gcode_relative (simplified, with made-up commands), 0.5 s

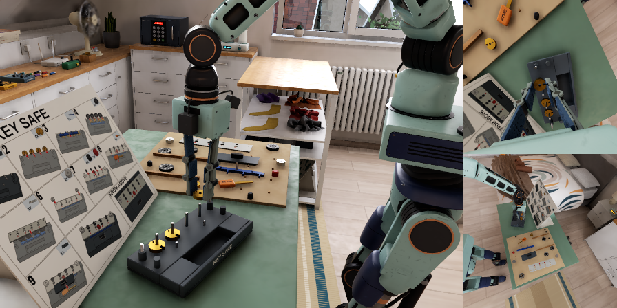R 427 371 100, 0 0 -100, -99 15 0, 28. Base. Camera 120 995 476, 33 -86 -40, -92 -38 5

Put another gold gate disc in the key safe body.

G91 G1 X-1.2 Y0.0 Z-6.2 A0.0 B0.0 C-0.3 S19.4
